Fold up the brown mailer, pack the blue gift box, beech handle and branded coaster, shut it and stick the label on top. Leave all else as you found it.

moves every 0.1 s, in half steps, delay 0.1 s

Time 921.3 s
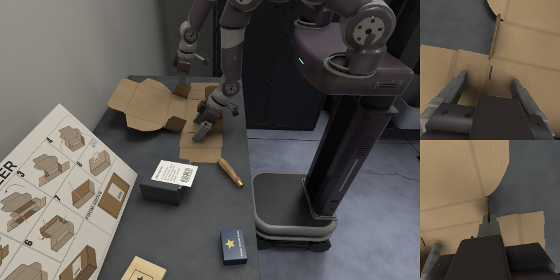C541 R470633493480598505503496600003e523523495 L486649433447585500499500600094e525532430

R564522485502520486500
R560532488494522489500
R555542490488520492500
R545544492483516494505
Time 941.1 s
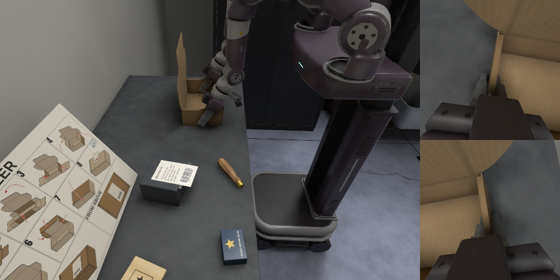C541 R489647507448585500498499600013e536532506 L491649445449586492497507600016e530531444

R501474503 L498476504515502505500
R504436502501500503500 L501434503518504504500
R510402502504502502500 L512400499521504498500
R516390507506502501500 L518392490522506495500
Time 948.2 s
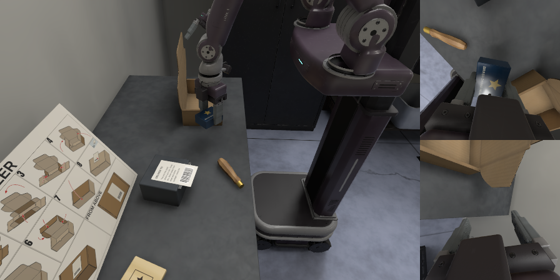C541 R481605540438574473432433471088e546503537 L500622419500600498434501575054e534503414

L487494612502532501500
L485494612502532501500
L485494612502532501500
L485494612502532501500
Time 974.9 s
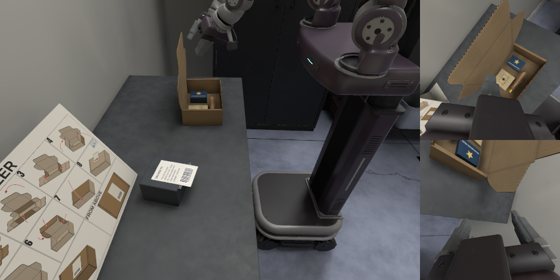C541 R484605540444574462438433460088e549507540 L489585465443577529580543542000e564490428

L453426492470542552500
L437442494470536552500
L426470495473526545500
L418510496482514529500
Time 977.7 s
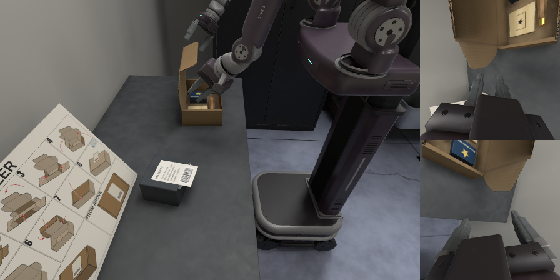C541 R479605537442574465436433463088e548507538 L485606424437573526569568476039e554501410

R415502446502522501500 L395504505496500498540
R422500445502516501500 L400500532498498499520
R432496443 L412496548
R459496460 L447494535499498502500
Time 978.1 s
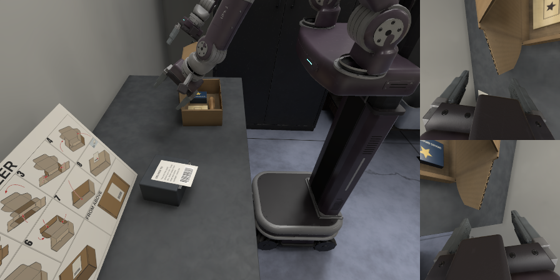C541 R460606526439575474431434471088e540510527 L463607427439575525570566473087e542507410

R486496483 L481496513
hold
R504496500499500502500
hold
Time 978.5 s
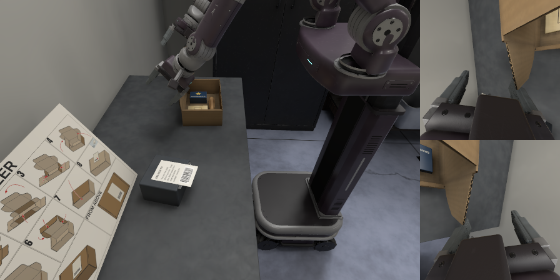C541 R457605522439575474431433471088e537512523 L458606431438574524569567473087e538509413

hold
R501500498
hold
hold
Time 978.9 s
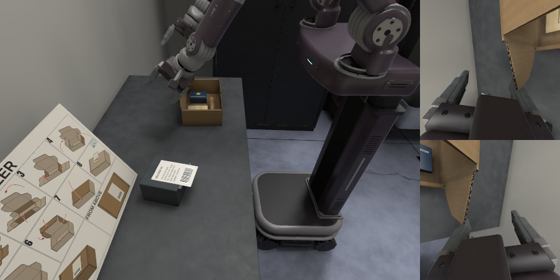C541 R457606522438574474432433471088e537512524 L458607431438574524569567473087e538509413

R503496497
hold
hold
hold
R511498485 L513500506
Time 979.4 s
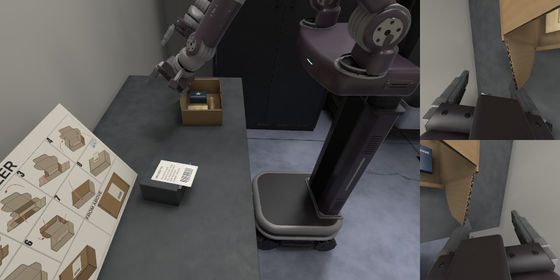C541 R457606522438574474432433471088e537512524 L458606431438574524569567473087e538509413

R522498475500498500500 L525500513500498500500
R533498480 L536500512
R542500486 L542500510
R544500480 L545500518
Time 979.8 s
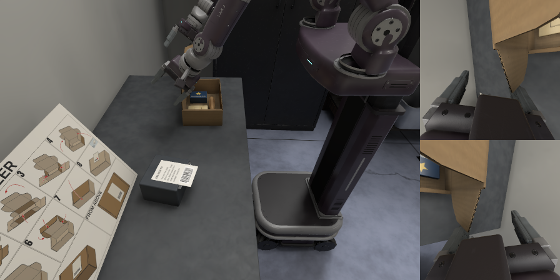C541 R463606519439574474432433470088e540509522 L465607433438575523570567473088e543508415

R543498473 L542500528
R540498465 L536500536
R532498459 L528500539
R523498458 L521498540
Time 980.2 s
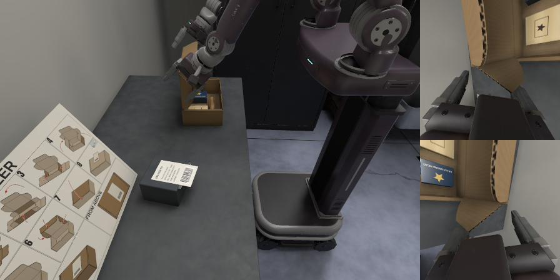C541 R471606512439574474432433470088e543505518 L473607440438575523570567473087e549507418

R516498459 L513498539
R510496463 L508498536
R505498465 L503498532
R503498479 L502498521
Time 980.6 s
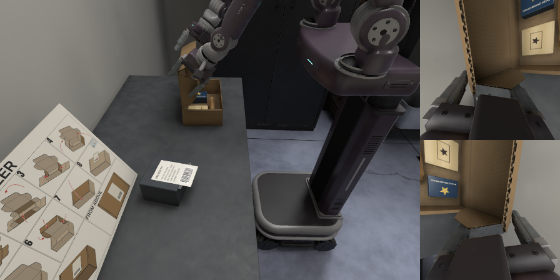C541 R473606505439575474432433470088e544504515 L474607447438575523570567473087e551508422

hold
hold
hold
R522496499500500509494 L522500501500500509494
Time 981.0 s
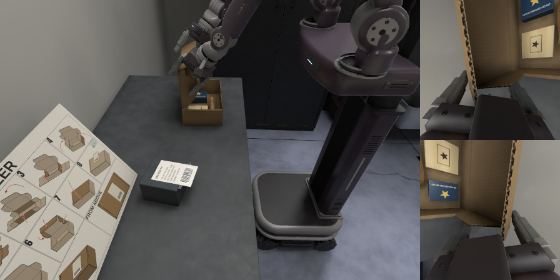C541 R473606504439575473432433470088e544504513 L474607448438575523570566474088e551508423

R544496500499500517488 L541504501502500516488
R552498502499502522500 L551504499502500521500
R548504502498502523494 L552512497499500522494
R546510501499500522500 L547514497499500522500
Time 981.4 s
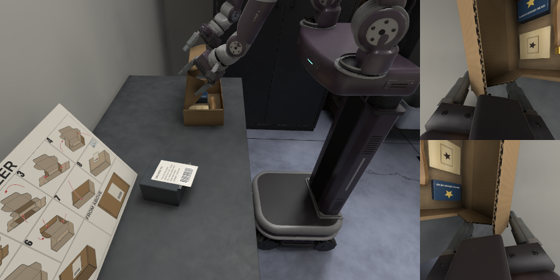C541 R482606504430566474440425471071e549504514 L482607448429566524561575474071e556509423

R545516503499500517495 L545522498499500517495
R548522502 L547528497
R550528501500500500500 L549536498499500497500
R553534500499500487500 L555542499500500485500
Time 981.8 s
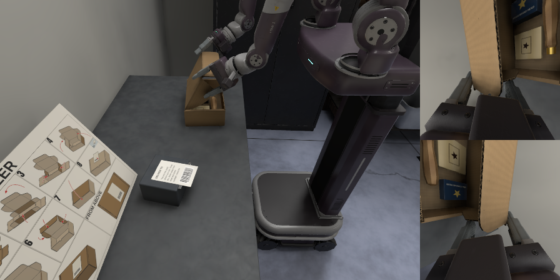C541 R492610505424559473448420471065e551509516 L492611448422558524552581473066e560512425

R555540499499500473500 L557544500502500472500
R551540499500500465500 L552542502500500465500
R540534498502500466500 L541534501500500465500
R524518500501500478500 L524518500499500478500
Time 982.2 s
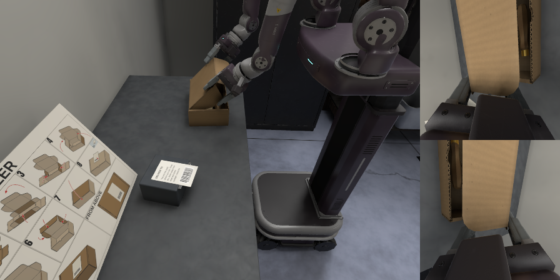C541 R502618505436572474434431471066e551509517 L503620448435572524567569474066e560513426

L512506499
R503500499
L503500499
L501500498501500498521
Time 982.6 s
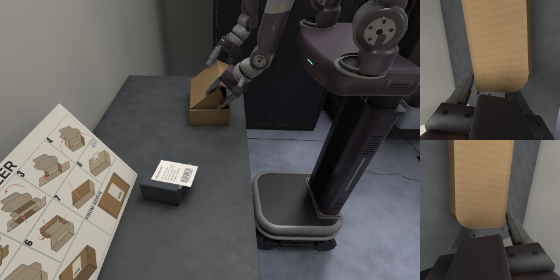C541 R504620505441576474430435471066e551509517 L505622448440576523572565474066e560512426

L498500490501498498500
L494500484500496500500
L497506488
L500512496
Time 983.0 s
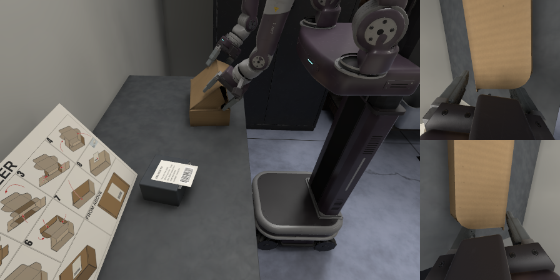C541 R504620505441576474430435471066e551509517 L504623446440577522573564475087e559512425

L501514498500498500500
R505494502500498500500 L501514498
R522474523500496500500 L501512498
R540452542499498497484
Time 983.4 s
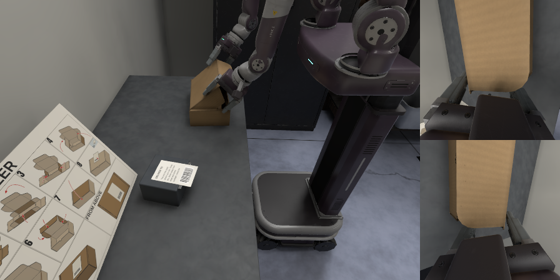C541 R505619506441576473430435470066e551508518 L504625446440577522573564476086e558514426

R535430534501508494500
R519416511503518493492
R506414483504524491500
R498422462505528489500 L503508499501500503500
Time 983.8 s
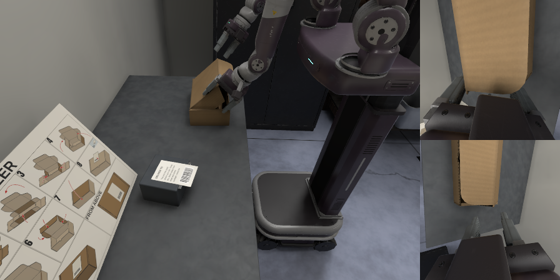C541 R512603511442579479425438475046e562494519 L504625446440577522573564476086e558514425

R491454437504526491500
R492486415504520491500
R494506407501518492500e505506436
R495512408500516496500e483508440
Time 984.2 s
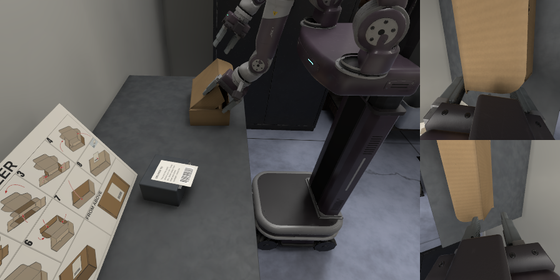C541 R510595497445583492418444488046e572486504 L504625446440577523573564476086e558514426

R494512425501512498500
R498508446500508500500
R500504471500504500500
R500500491
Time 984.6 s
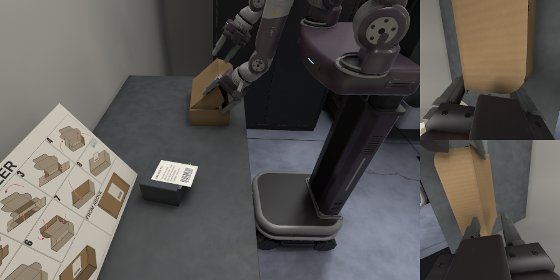C541 R510598482446584497416446496046e568487492 L504625446440577523573564476086e558514426

hold
hold
hold
hold
R497500501
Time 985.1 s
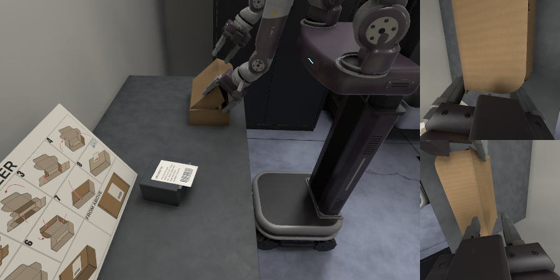C541 R510598482446584497416446496046e568487492 L504625446440577523573564476086e558514426

hold
hold
hold
R507518499500504500500
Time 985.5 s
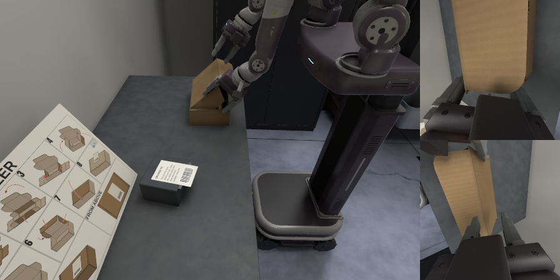C541 R509598482446584497416446496046e568487492 L504625446440577523573564476086e558514426

R513540499500508500500
R513546499
R512540499
R511540500
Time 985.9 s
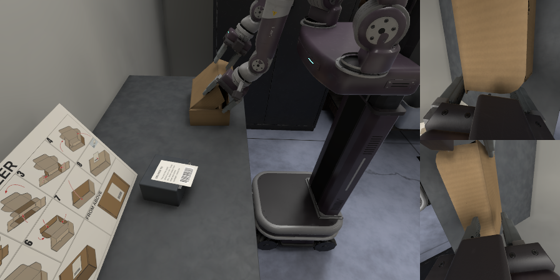C541 R511606482446584499416446498046e564492489 L504625446440577523573564476086e558514426

R509544500
R504544500
R500538500
R493530501
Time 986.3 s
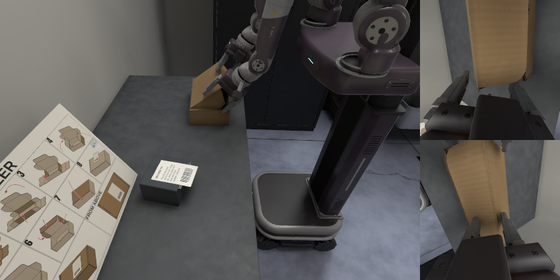C541 R513615482446584499416446498046e559499487 L504625446440577523573564476086e558514426

R487522501499500502497
R487514501
R488512501500500504500
R493516501501500507500
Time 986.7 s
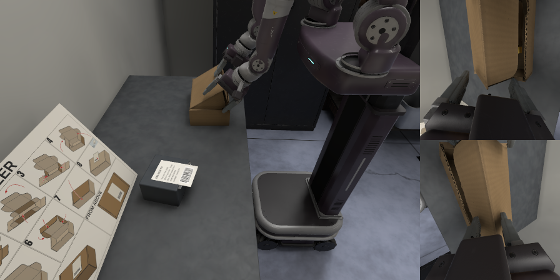C541 R510619482445584499416445499044e556504487 L504625446440576523573564476086e558514426

R498520499500500509500
R502524501500500509500
R502524501500500509503
R502516501
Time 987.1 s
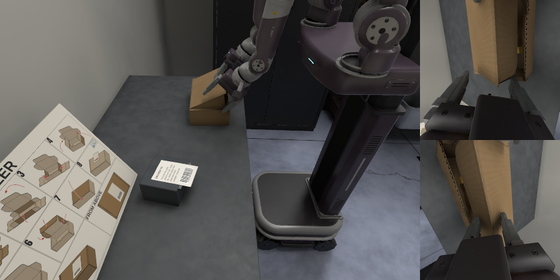C541 R511624482440580499420440498044e554509485 L504625446440576523573564476086e558514426

R500508500499500502500
hold
hold
R497500501500500500497
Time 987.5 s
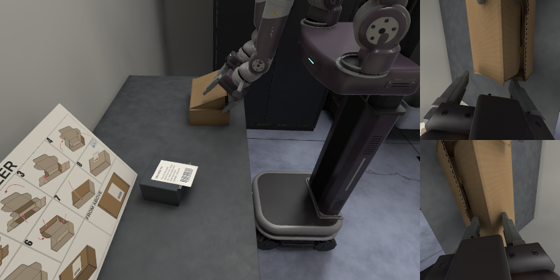C541 R511625482438579499421438499047e553512484 L504625446440577523573564476086e558514426

hold
R498500499500500500490
hold
R500500500500500500508
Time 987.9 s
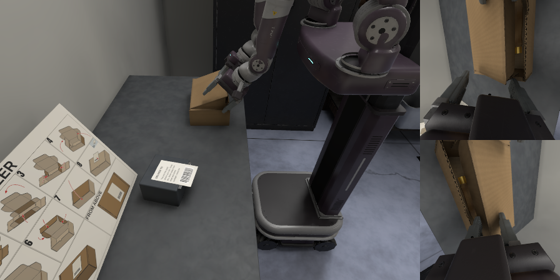C541 R511625482438579499421438499037e553512484 L504625446440577523573564476086e558514426

hold
hold
hold
R507500503501500487500
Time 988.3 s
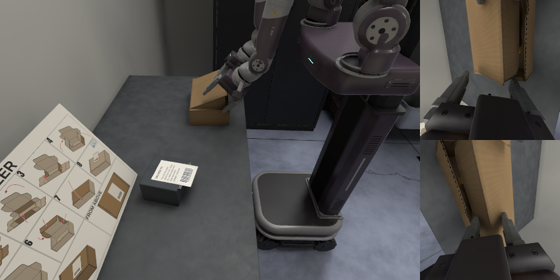C541 R511625482438579499421438499046e553512484 L504625446440577523573564476086e558514426

R515500505501500478517
R521508503500500480500
R521516503499500487500 L503506493
R517526501 L509484460e516486470
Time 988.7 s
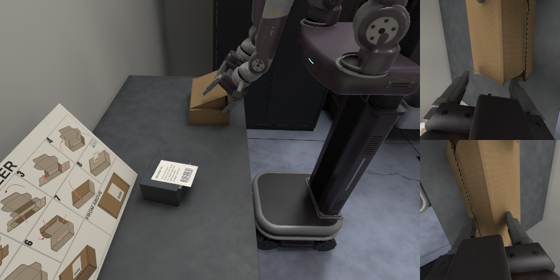C541 R514627482449586499414449499064e553509486 L504625446440577523573564476086e558514425

R515532500 L515464423499500502460e526468444
R512532499 L513462403506498511460e519474429
R509530500 L514476397511498520464e507498422
R506530501 L514492397514496528500e497526415
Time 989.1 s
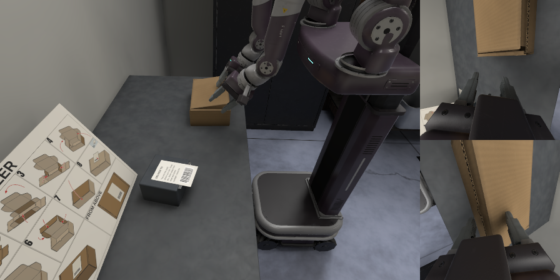C541 R516633482450586499414450499064e551514485 L506619429436573524570568478047e561509415

R504524500 L512500396513494534500
R502516501 L513504394510492537500
R502510501 L513504394506490540500e487568389
R502506501 L509508392504488539500
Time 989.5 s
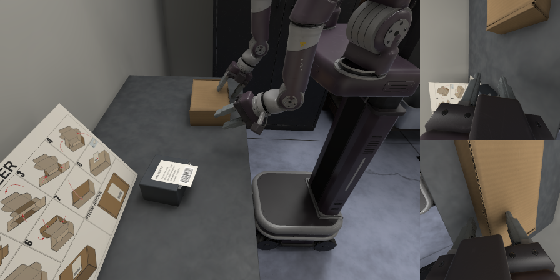C541 R516637482449586499414449499064e550519484 L509619406419553527551585487040e561518395

R502500501 L498514392502488534500
R502464501 L486516395500490524500
R497424503499498497460 L476518397502494516500
R477416512500482496460 L472520397501496512500
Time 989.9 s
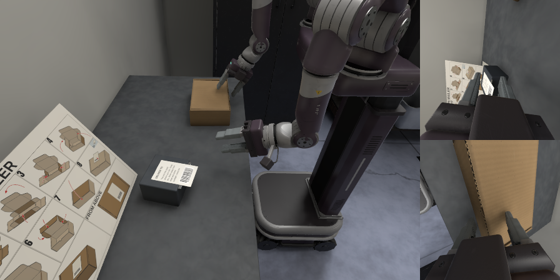C541 R516629482450586499414450498042e553511486 L506623380408532522531595492040e564536370

R454432523498464495460 L472520402501496512500
R436456535497450497476e481468575 L476516423502498510500
R426474543497442501500 L481512445502498505500
R422484546495438506500 L490506469501498503500
